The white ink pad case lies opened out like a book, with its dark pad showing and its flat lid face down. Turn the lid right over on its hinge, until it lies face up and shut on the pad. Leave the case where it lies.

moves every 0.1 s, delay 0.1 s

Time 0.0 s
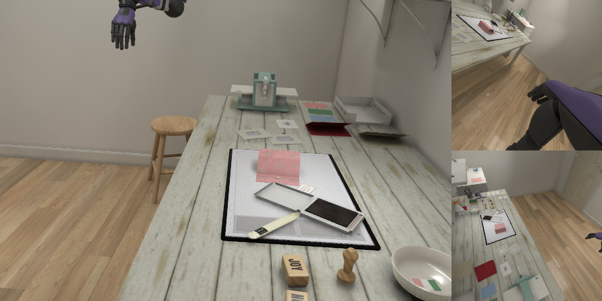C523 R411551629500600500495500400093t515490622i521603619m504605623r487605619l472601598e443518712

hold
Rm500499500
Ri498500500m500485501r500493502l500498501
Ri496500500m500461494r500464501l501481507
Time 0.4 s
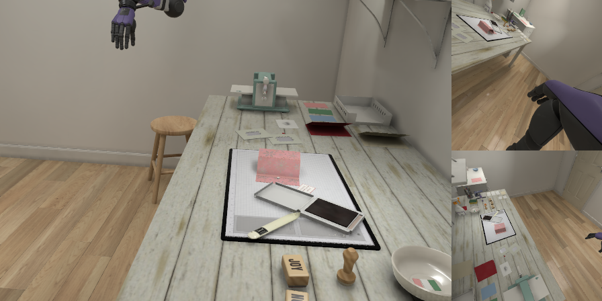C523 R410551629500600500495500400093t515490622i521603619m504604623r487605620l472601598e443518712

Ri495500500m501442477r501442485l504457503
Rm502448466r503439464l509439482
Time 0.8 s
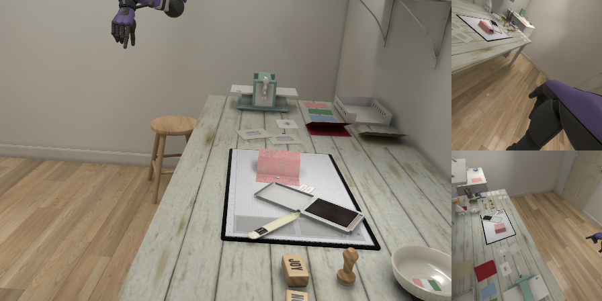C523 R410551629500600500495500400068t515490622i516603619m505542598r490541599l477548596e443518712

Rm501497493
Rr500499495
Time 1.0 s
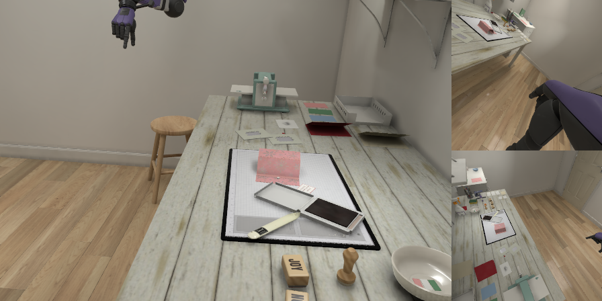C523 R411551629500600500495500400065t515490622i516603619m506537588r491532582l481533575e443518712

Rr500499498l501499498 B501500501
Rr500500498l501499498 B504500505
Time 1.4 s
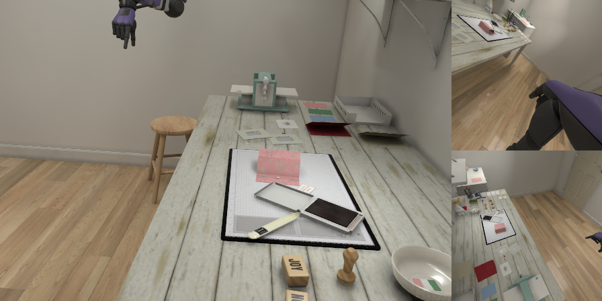C523 R411551627500600500496500400065t515490622i516603619m506536587r491531579l481532571e443518711

B518499520
B523499525
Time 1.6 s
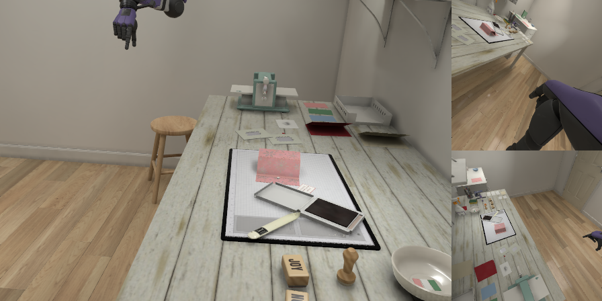C523 R413551623500600500498500400065t515490622i516603619m506536587r491532579l482532571e443518708

B527499529
B532497533
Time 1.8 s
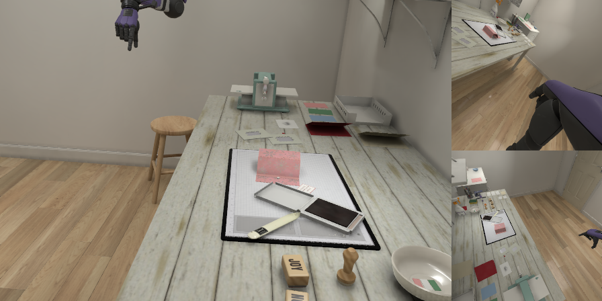C523 R417552616500600500502500400065t515490622i516603619m506536587r491532578l482532571e444518703

B537496538
B542495543
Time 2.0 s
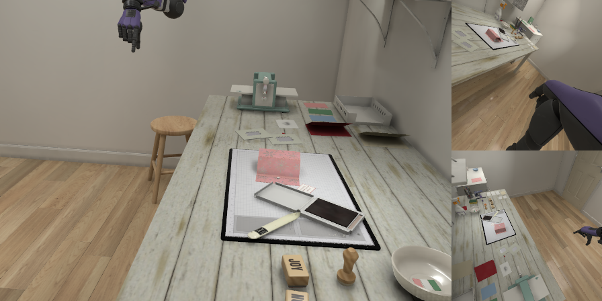C523 R422552607500600501507501400065t515490622i516603619m506536587r491532578l482532571e444518696

B546493547
B549490550
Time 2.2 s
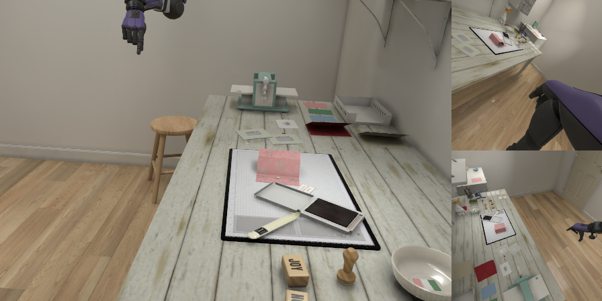C523 R429551595500600500514500401065t515490622i516603619m506536587r491532578l482532571e445518686

B553487553
B557484556
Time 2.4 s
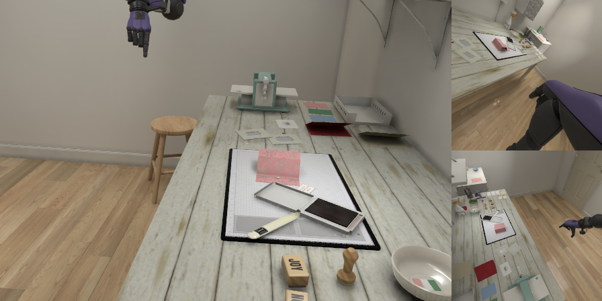C523 R437551582500600500521500402065t515490622i516603619m506536587r491532578l482532571e446518674

B560481559
B563478561
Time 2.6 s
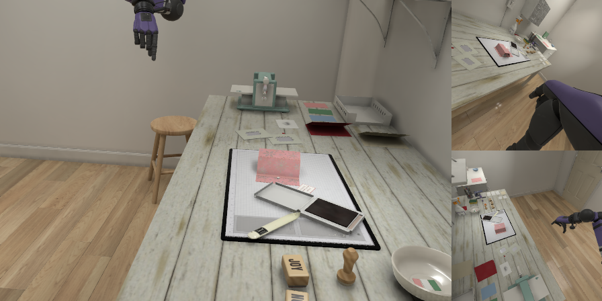C523 R445551567500600500529500404065t515490622i516603619m506536587r491532578l482532571e447518661

B564474564
B565469566
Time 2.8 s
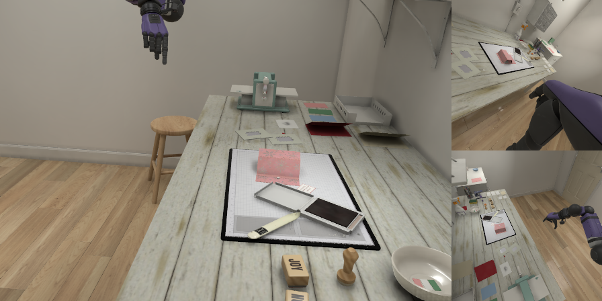C523 R455551552500600500537500407065t515490622i516603619m506536587r491532578l482532571e449518645

B566465567
B566462568
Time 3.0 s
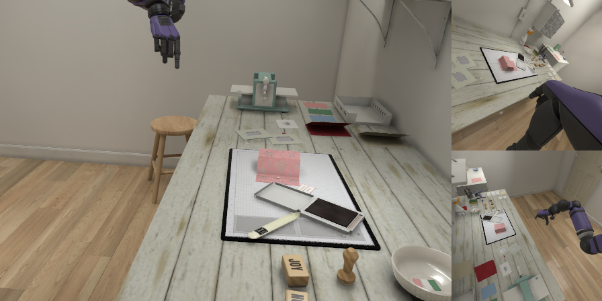C523 R465551537500600500546501411065t515490622i516603619m506536587r491532578l482532571e451518629

B565458569
B563454569
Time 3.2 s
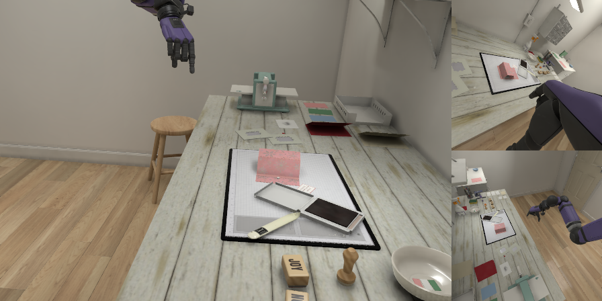C523 R476551521500600500555500416065t515490622i516603619m506536587r491532578l482532571e453518612

B560451569
B557449568
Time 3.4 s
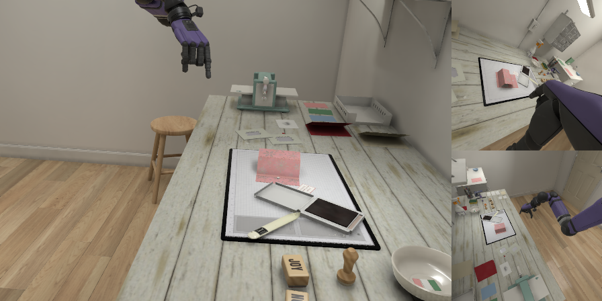C523 R486551507500600500563501422065t515490622i516603619m506536587r491532578l482532571e455518595

B553447568
B549446567
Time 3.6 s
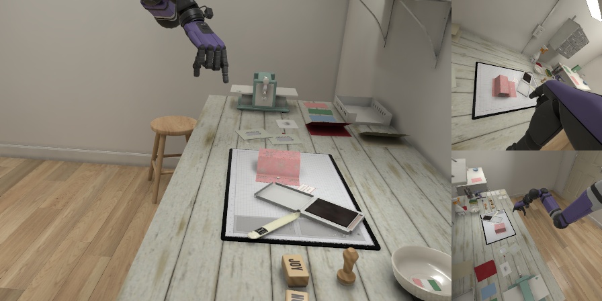C523 R497551495500600500570501429065t515490622i516603619m506536587r491532578l482532571e456518579

B545446565
B541446563
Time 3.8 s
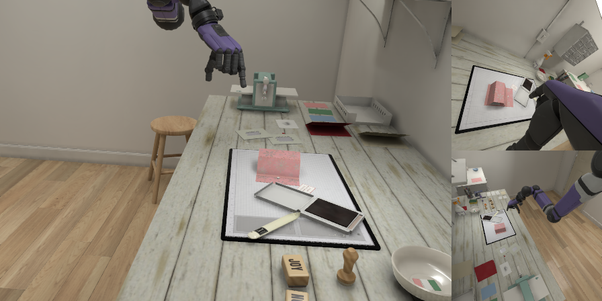C523 R506551484500600500577501436065t515490622i516603619m506536587r491532578l482532571e458518564

B536447561
B532448559
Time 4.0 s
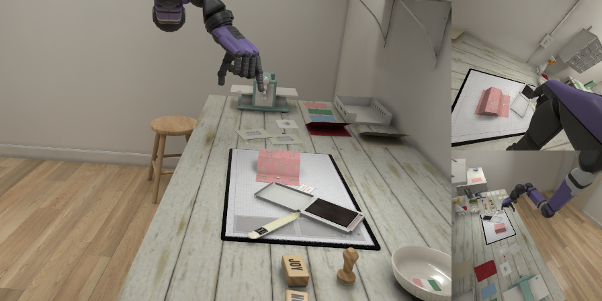C523 R515551475500600500582501443065t515490622i516603619m506536587r491532578l482532571e460518550

B527450556
B523453553
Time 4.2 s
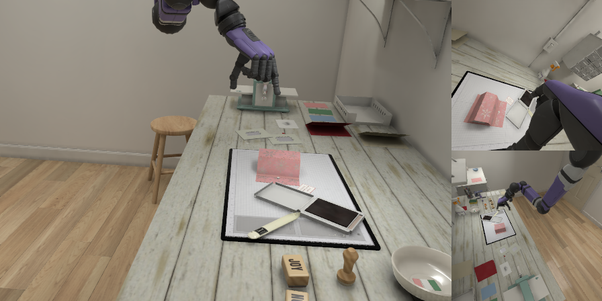C523 R523551468500600500587501451065t515490622i516603619m506536587r491532578l482532571e462518537

B520457549
B517460545
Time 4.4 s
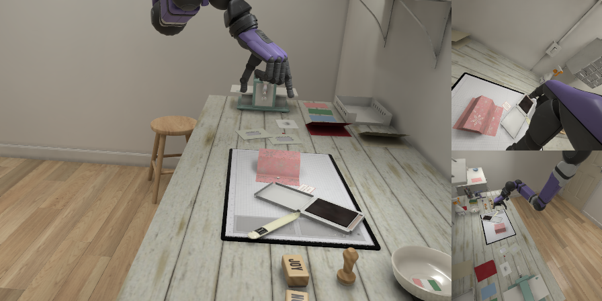C523 R531551461500600500591501459065t515490622i516603619m506536587r491532578l482532571e465518522

B513463541
B510467537
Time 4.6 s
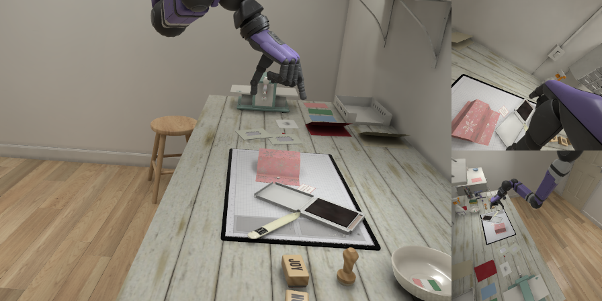C523 R534551458499600500593501463065t515490622i516603619m506536587r491532578l482532571e465518518

B508471533
B507476529
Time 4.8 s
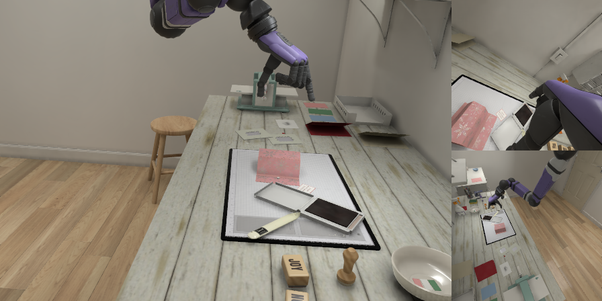C523 R538551456500600500595501468065t515490622i516603619m506536587r491532578l482532571e466518511

B505480524
B503484519
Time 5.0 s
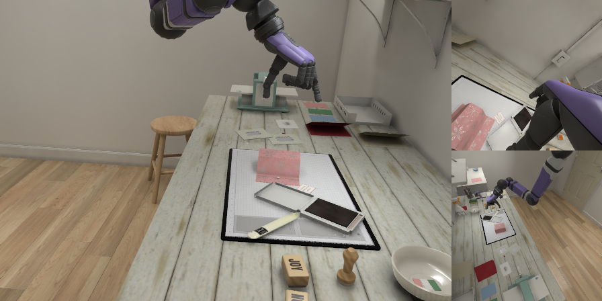C523 R541551454500600500596500472065t515490622i516603619m506536587r491532578l482532571e467518506

B502488514
B502493509
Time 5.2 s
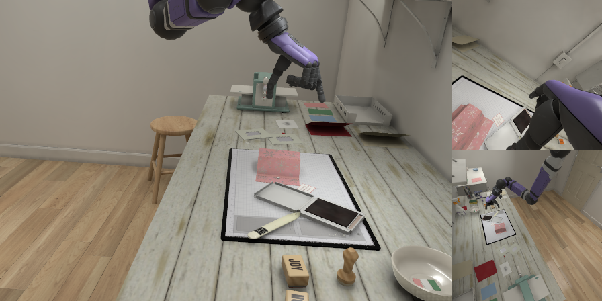C523 R542551454499600500597501475065t515490622i516603619m506536587r491532578l482532571e467518503

B501497504
B500497503
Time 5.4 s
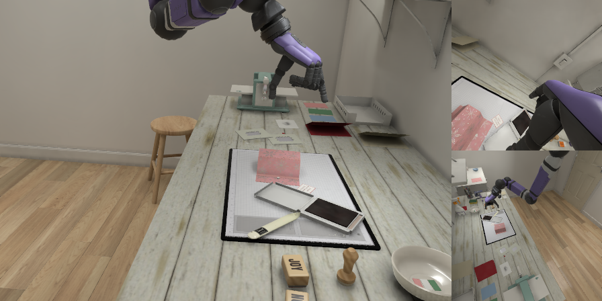C523 R544551453500600500597500476065t515490622i516603619m506536587r491532578l482532571e468518502

B501494506
B502490511
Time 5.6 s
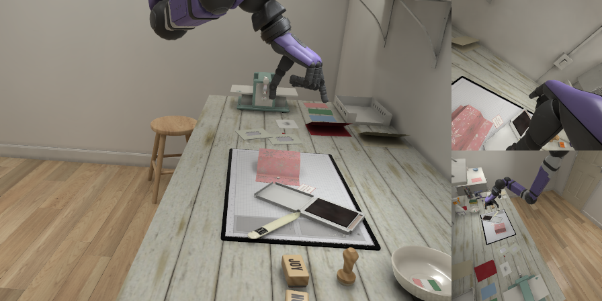C523 R543552453500600500597501476065t515490622i516603619m506536587r491532578l482532571e468518501

B503485516
B503480521
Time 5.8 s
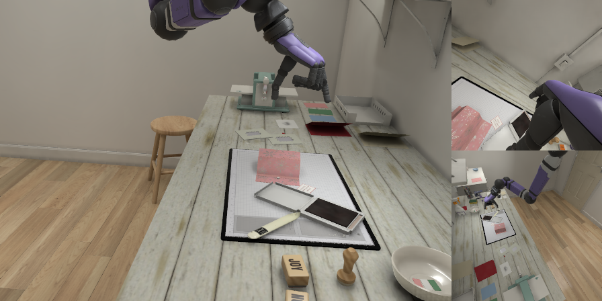C523 R545551453500600500598500478065t515490622i516603619m506536587r491532578l482532571e468518500

B503475526
B504470531
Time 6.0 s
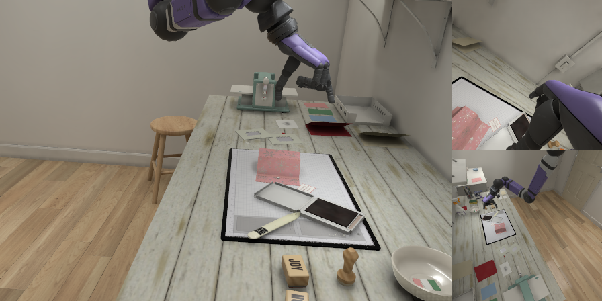C523 R547551451500600500598500481065t515490622i516603619m506536587r491532578l482532571e469518496

B504465536
B503460540
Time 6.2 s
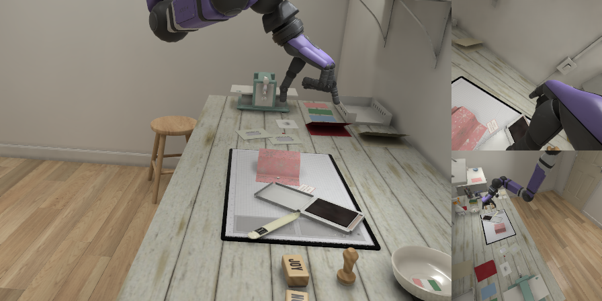C523 R550551449500600500599500486065t515490622i516603619m506536587r491532578l482532571e469518491

B502456544
B501451548
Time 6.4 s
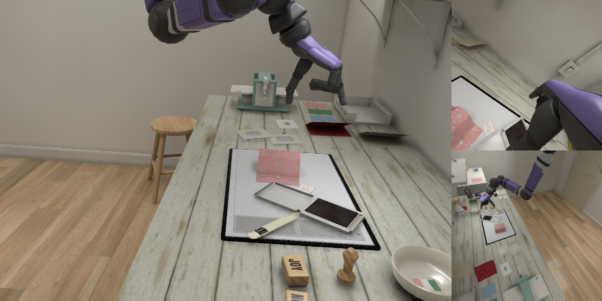C523 R553551447499600500600501492065t515490622i516603619m506536587r491532578l482532571e470518484

B500447551
B498442554
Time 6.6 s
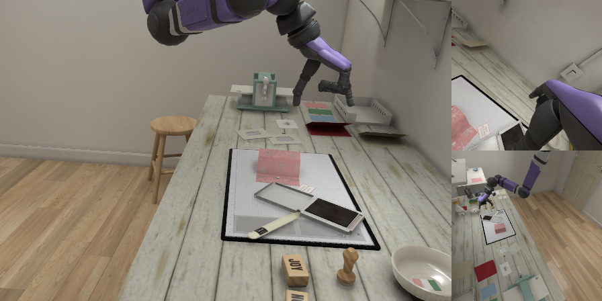C523 R556551444499600500600501499065t515490622i516603619m506536587r491532578l482532571e471518476

B495438558
B492435561
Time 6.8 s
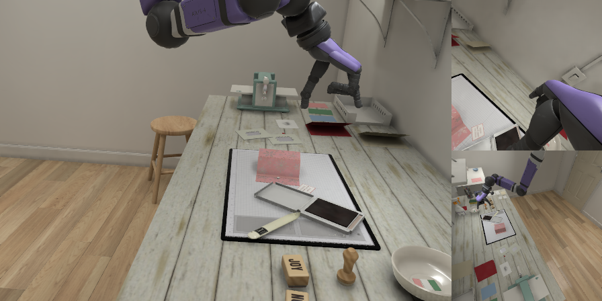C523 R559551440499600500600501507065t515490622i516603619m506536587r491532578l482532571e472518465

B489433562
B485431564
